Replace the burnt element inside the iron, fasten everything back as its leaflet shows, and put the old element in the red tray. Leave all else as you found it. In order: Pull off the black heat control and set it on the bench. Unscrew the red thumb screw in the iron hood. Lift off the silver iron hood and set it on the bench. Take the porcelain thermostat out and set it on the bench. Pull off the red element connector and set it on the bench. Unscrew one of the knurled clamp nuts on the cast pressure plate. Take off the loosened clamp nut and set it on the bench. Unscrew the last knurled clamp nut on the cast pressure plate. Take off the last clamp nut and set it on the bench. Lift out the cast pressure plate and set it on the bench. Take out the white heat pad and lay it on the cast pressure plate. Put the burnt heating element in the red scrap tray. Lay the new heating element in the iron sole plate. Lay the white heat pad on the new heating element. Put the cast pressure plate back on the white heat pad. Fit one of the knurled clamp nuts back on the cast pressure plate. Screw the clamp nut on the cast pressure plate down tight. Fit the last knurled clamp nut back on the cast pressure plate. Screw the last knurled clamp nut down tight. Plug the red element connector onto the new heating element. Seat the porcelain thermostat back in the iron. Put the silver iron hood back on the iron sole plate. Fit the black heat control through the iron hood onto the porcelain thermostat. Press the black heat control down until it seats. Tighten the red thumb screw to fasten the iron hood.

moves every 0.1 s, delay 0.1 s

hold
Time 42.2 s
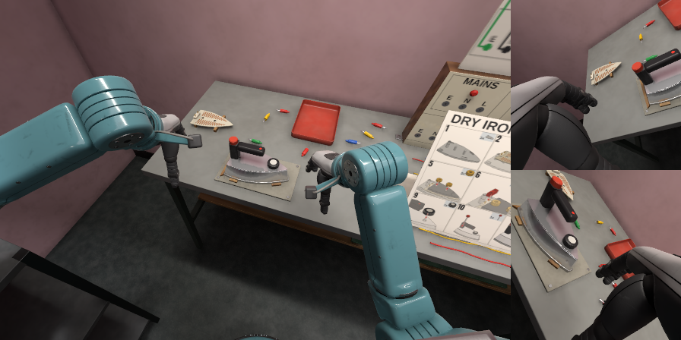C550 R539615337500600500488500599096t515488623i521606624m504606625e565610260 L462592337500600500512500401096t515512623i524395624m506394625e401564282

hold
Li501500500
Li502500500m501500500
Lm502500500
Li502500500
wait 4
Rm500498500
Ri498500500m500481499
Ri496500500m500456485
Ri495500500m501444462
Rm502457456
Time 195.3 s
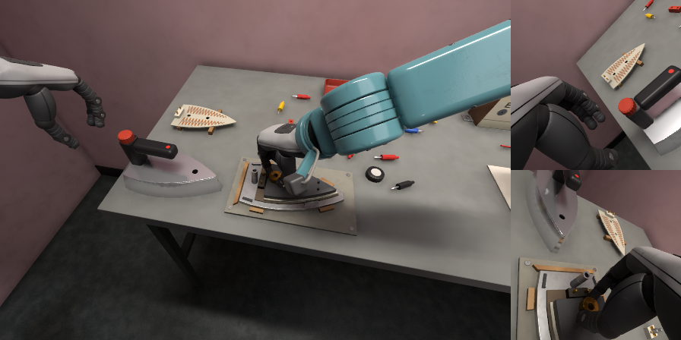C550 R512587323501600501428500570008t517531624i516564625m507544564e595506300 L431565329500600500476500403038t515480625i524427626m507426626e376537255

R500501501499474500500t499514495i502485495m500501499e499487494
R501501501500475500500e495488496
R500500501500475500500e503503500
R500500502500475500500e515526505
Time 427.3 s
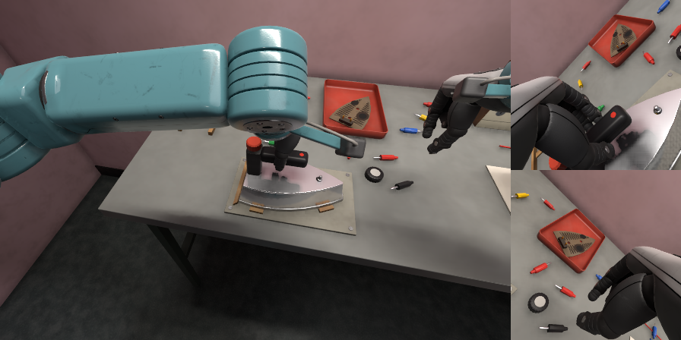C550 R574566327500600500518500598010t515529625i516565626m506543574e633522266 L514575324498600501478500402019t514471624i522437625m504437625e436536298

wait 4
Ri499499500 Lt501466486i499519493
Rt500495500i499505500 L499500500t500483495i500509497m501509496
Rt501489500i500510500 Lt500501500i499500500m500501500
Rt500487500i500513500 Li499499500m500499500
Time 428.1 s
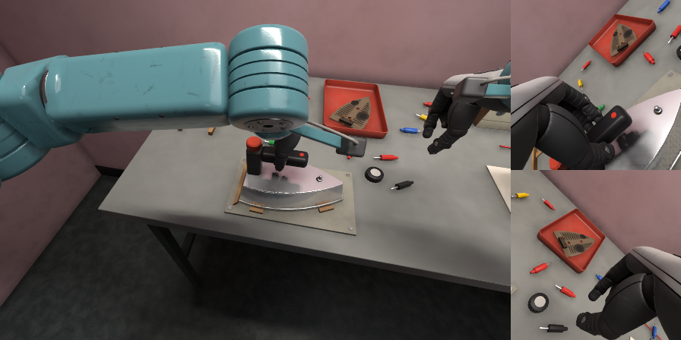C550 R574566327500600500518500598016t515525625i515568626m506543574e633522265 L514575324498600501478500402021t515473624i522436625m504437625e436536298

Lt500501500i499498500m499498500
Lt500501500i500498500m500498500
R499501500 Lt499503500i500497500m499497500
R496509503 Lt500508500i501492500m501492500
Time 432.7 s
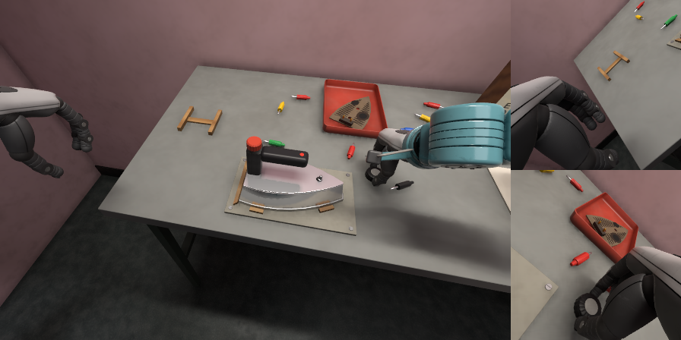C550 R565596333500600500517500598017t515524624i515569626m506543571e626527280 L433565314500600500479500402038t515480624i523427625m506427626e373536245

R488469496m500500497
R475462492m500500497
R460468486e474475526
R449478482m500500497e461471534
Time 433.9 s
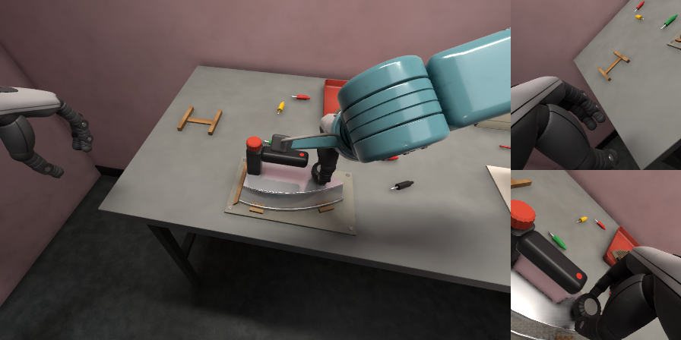C550 R532578321500600500518500598018t514524624i516568625m506544563e598512301 L433565314500600500479500402038t515480624i523427625m506427626e373537245

hold
R500501500498500500500
R499503500t503517496m500501499
R499504500
R500505500
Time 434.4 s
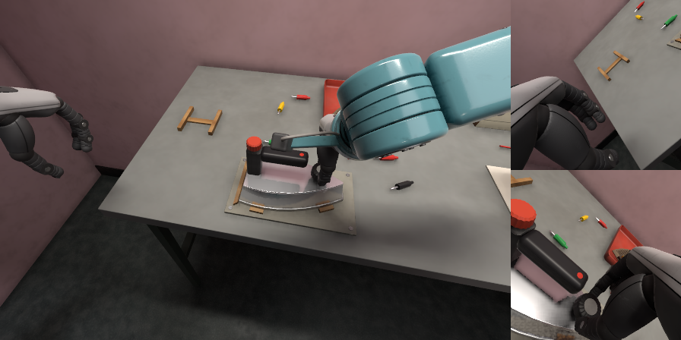C550 R531579321500600498518502598018t515524624i516568625m506545563e598512301 L433565314500600500479500402038t515480624i523427625m506427626e373536245

R500505500
R500505500e498498501
R500505500e498498500
R500500500e501501500
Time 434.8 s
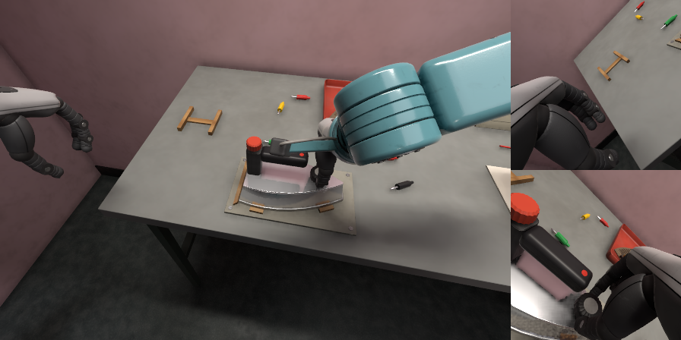C550 R531581321500600498518502598018t515524624i516568625m506545562e597512301 L433565314500600500479500402038t515480624i523427625m506427626e373536245

Re502502500
hold
R500500500
hold
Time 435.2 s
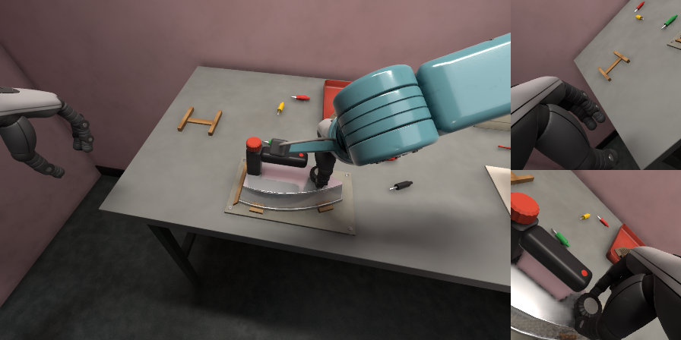C550 R531581321500600498518502598018t515524624i516568625m506545562e598513301 L433565314500600500479500402038t515480624i523427625m506427626e373537245

hold
hold
R500501500
hold
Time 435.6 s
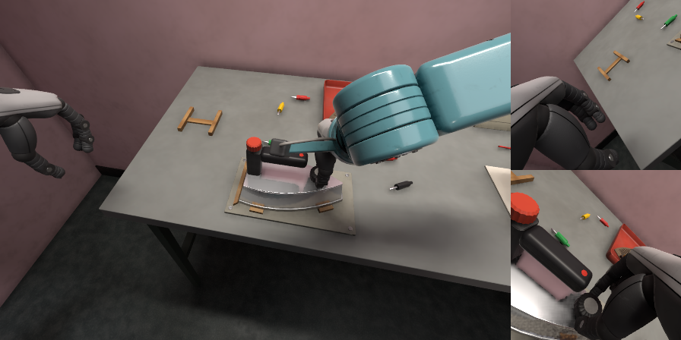C550 R531581321500600498518502598018t515524624i516568625m506545562e598513301 L433565314500600500479500402038t515480624i523427625m506427626e373537245

hold
R499501500
R499502499
hold
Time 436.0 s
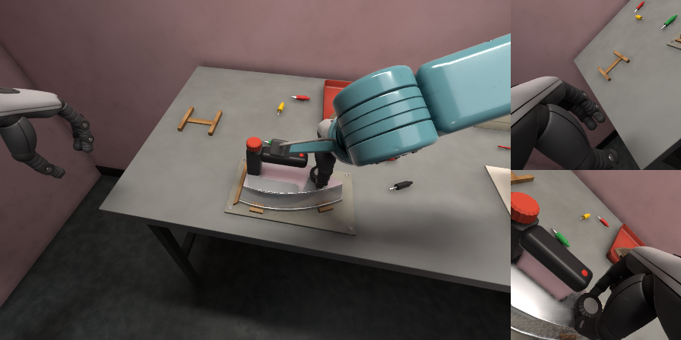C550 R531581321500600498518502598018t515524624i516568625m506545562e597513302 L433565314500600500479500402038t515480624i523427625m506427626e373537245

R501501499t503517496i501484496
hold
R501502499
R501502500
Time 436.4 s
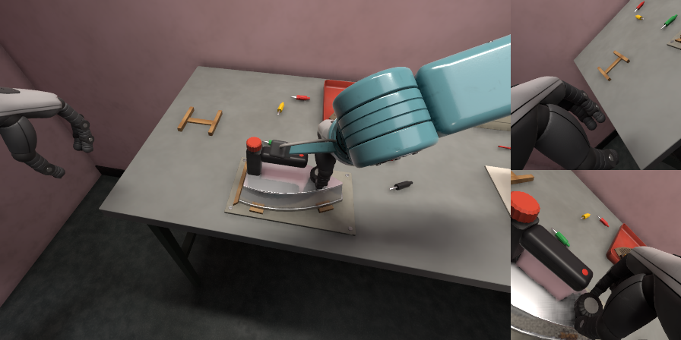C550 R532581321500600498518502598017t516525624i514569626m506545562e598513301 L433565314500600500479500402038t515480624i523427625m506427626e373537245

hold
R500500501
R499500500
R499501500
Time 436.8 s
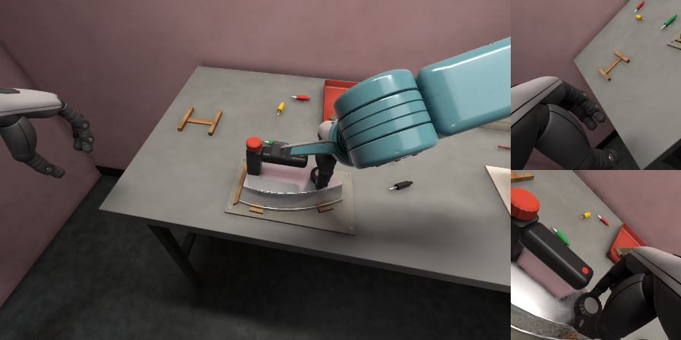C550 R532582321500600498518502598017t516525624i514569626m506545562e598514301 L433565314500600500479500402038t515480624i523427625m506427626e373537245

hold
hold
hold
Rt501508498i501492498
Rt501500500i500499500
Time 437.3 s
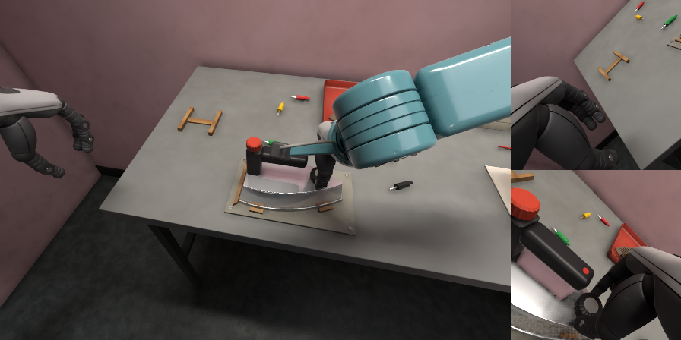C550 R532582321500600498518502598017t516525624i514569626m506545562e598514302 L433565314500600500479500402038t515480624i523427625m506427626e373537245

Rt500499500i500501500
Rt500499500i500501500
Rt500498500i500502500
Rt500497500i500502500
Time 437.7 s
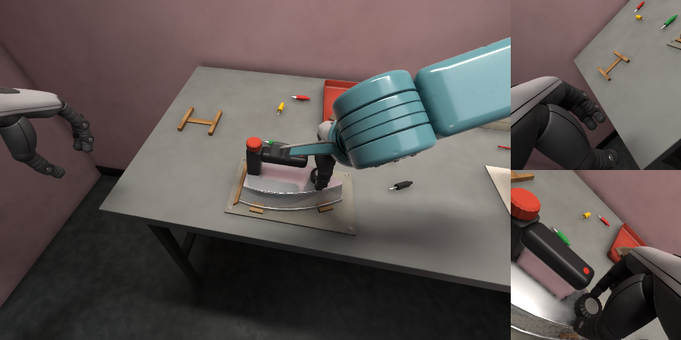C550 R532582321500600498518502598020t515523624i514571626m506545562e598514302 L433565314500600500479500402038t515480624i523427625m506427626e373537245

Rt500492500i501508500m500499504
R500498500t500492500i501508500m500498507
R500492499501500499500m500499508
R499487499502500499500m500499507
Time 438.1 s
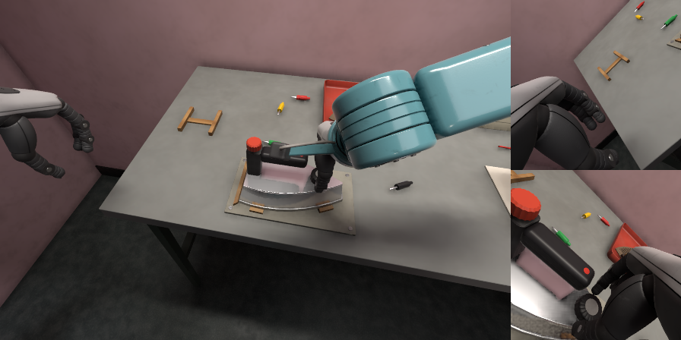C550 R532582321500600498518502598031t515515624i515579626m506544567e597513301 L433565314500600500479500402038t515480624i523427625m506427626e373537245

R499489499m500500505
hold
hold
Rm500500501
